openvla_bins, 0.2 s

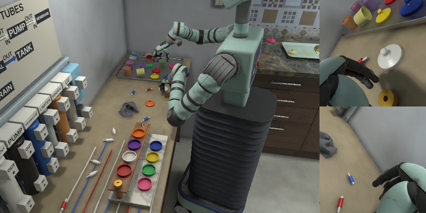R 4 -267 1481, 0 81 59, -100 5 -7, 47, tips 13 -2 104, 13 80 105, 5 37 62. L 43 -87 1534, 0 81 59, 76 38 -53, 44, tips 13 -11 104, 20 -67 106, 6 -67 105. Base. Camera 1727, 0 -81 -59

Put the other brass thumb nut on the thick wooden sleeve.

128 128 128 128 128 128 151 128 128 128 128 128 128 128 128 128 128 133 132 128 128 128 139 128 128 128 128 128 128 128 128 128 128 128 128
